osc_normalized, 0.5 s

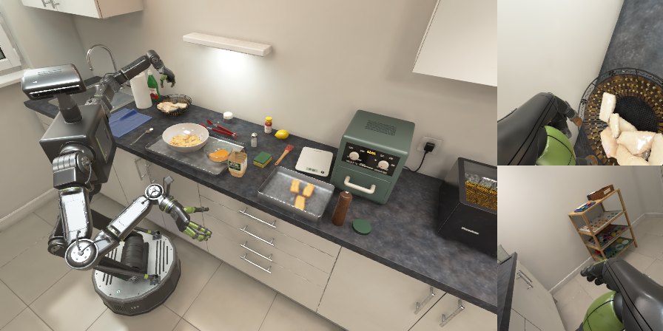R 485 -417 112, 90 -4 -43, -4 -100 0, 96, tips 15 -12 123, 21 106 124, 4 106 126, -13 107 121, -27 101 104. L 349 703 193, -28 23 -93, -92 -35 19, 30, tips 15 -15 124, 15 -78 125, 6 -43 74, -10 -41 66, -21 -39 59. Base. Camera 488 -1082 911, 18 75 -63, 97 -22 1

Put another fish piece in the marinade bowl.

[0.006, -0.009, -0.007, 0.000, 0.000, 0.000, -1.00, 0.000, 0.000, 0.000, 0.000, 0.000, 0.000, 0.000, 0.000, 0.000, 0.000, 0.000, 0.000, 0.000, 0.000, 0.000, 0.007, -0.010, 0.005, 0.000, 0.000, 0.000, 0.37, 0.000, 0.000, 0.000, 0.000, 0.000, 0.000, 0.000, 0.000, 0.000, 0.000, 0.000, 0.000, 0.000, 0.000, 0.000, -0.066, 0.107, -0.001]
